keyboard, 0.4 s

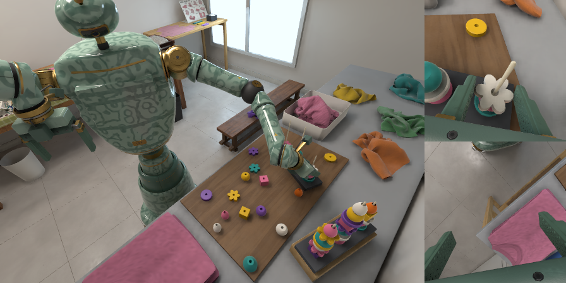R -427 363 386, 0 100 0, 98 0 22, 110. L 326 639 496, 70 67 24, 33 0 -95, 50. Base. Camera 733, -6 68 73, 100 9 0

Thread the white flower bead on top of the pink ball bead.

L> d1 r2 x11
